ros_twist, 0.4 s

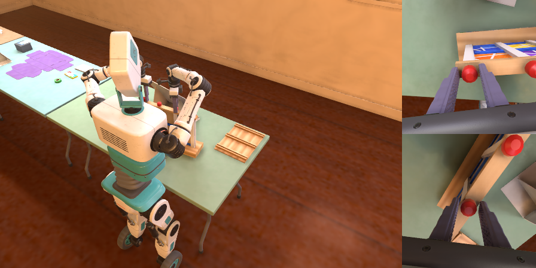R 446 66 311, 0 0 -100, 83 56 0, 37. L 411 296 312, 0 0 -100, 23 -97 0, 37. Base. Camera -609 -839 1334, 62 42 -66, 57 -82 1

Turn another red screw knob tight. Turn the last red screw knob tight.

right_twist: {linear: {x: 0.001, y: 0.000, z: 0.001}, angular: {x: -0.01, y: 0.00, z: 2.10}}
right_gripper: {position: 0.037}
left_twist: {linear: {x: 0.000, y: 0.000, z: 0.001}, angular: {x: 0.01, y: 0.00, z: 2.13}}
left_gripper: {position: 0.037}
cmd_vel: {linear: {x: 0.000, y: 0.000}, angular: {z: 0.000}}
